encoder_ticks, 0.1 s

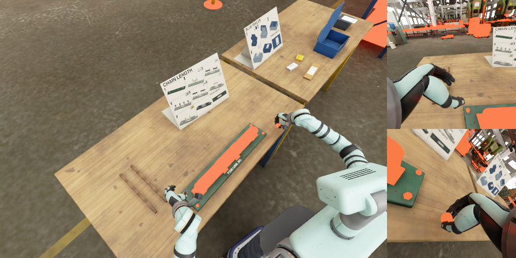R joints 37 56 -13 104 70 -102 74, 561 -356 899, 0 1 -100, 97 -25 0, 18, tips 12 23 104, 18 55 105, 3 53 105. L joints 15 64 24 130 91 -98 110, 469 347 1049, 36 -53 -76, -82 -57 0, 41, tips 12 -12 105, 18 -66 106, 4 -66 106. Torso joints 209. Base. Camera 169 466 1916, 50 -31 -81, -53 -85 0
2467,2681,1905,3235,2843,890,2893,18,12,23,104,18,55,105,3,53,105,2221,2781,2318,3528,3080,933,3301,41,12,-12,105,18,-66,106,4,-66,106,209,0,0,2048

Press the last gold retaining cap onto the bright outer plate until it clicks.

2479,2687,1905,3241,2862,870,2906,3,13,34,102,17,47,103,4,50,104,2221,2781,2318,3528,3080,933,3301,42,12,-12,105,18,-66,106,4,-66,106,209,0,0,2048
